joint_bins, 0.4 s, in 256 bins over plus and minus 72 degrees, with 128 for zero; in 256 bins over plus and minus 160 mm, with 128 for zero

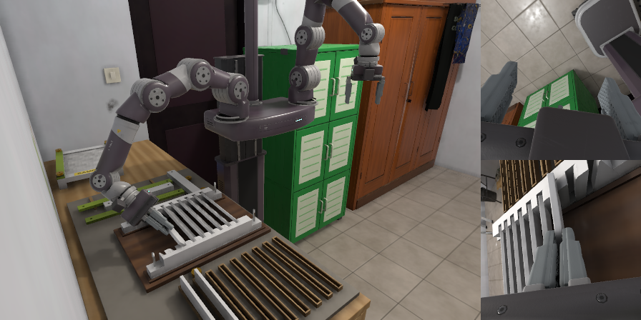R joints 84 67 26 56 -134 -73 -100, 255 -551 86, 65 49 -59, 0 -77 -64, 7. L joints 5 4 -6 133 0 49 -50, 326 209 354, 0 0 -100, -71 -70 0, 94. Torso joints 848. Base. Camera 948 -782 592, -75 53 -39, 58 81 -2

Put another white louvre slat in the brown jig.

128 129 131 130 130 132 124 0 128 128 128 128 128 128 128 255 128 128 128 128
